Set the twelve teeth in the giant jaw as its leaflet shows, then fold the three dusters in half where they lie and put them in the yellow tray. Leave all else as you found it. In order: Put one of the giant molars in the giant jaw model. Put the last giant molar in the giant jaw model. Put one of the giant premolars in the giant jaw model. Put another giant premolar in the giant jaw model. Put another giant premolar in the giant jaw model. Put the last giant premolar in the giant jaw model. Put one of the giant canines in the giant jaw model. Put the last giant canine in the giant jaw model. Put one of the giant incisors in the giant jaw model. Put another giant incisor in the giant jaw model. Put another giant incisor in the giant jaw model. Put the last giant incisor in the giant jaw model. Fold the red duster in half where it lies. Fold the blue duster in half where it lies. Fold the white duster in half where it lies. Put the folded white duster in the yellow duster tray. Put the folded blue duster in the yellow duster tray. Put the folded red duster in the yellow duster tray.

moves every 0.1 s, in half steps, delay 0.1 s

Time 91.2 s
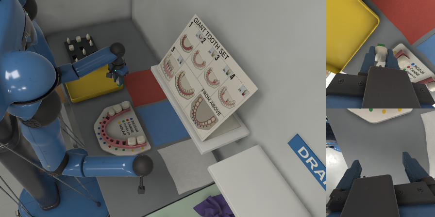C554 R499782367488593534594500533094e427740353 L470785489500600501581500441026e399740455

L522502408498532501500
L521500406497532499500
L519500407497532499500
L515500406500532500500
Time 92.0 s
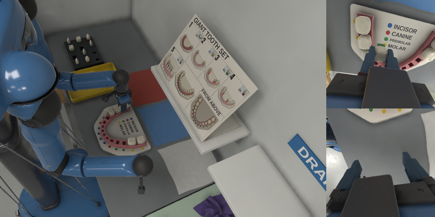C554 R499782367488593534594500533094e427740353 L478786447500600501542500409026e399740452

L512500405498532501500
L512500405498532501500
L512500405498530501500
L513502407499530498500
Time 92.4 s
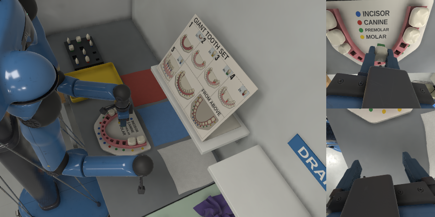C554 R499782367488593534594500533094e427740353 L481786425500600501519501402026e404740449

L512508414499530498500
L506530444498520501500
L503548475
L502542493
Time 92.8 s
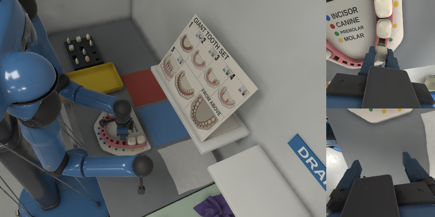C554 R499782367488593534594500533094e427740353 L482791410500600501501501400026e410739444

L502526499
hold
L500502500
L500500500
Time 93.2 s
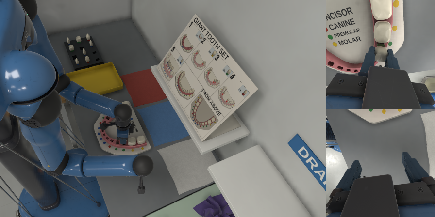C554 R499782367488593534594500533094e427740353 L483796410500600500501500400026e410739444

hold
hold
L498502501500502500500
L498504501
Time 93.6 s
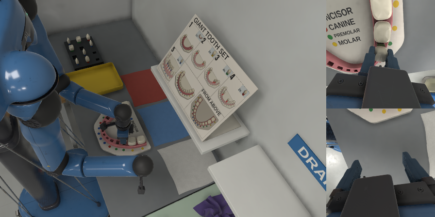C554 R499782367488593534594500533094e427740353 L483796410500600500501500400026e410739444

L500506500
L500506500
L500506500
L500506500
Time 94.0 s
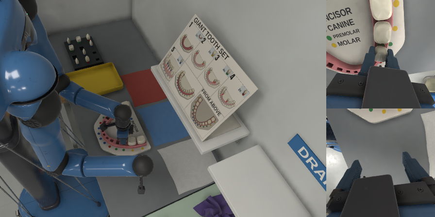C554 R499782367488593534594500533094e427740353 L483798410500600500501500400026e410739444

L500504500
L500504500
hold
hold
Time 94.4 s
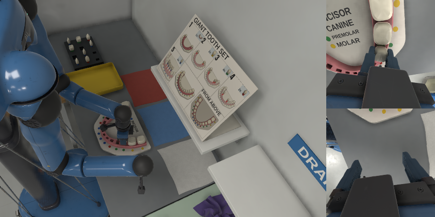C554 R499782367488593534594500533094e427740353 L483799410500600500501500400026e410739444

hold
L500502500
L500506500
L500510500
L500512500
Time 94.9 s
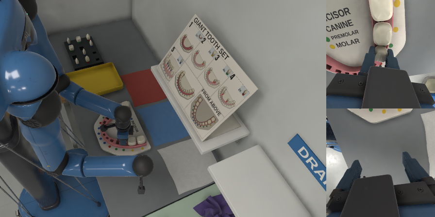C554 R499782367488593534594500533094e427740353 L483800410500600500501500400026e410739444

L500514500
L500514500
L500510500
L500506500
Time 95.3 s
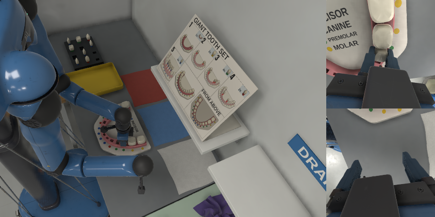C554 R499782367488593534594500533094e427740353 L483803410500600500501500400026e411739444

hold
hold
hold
L500504500500500500516
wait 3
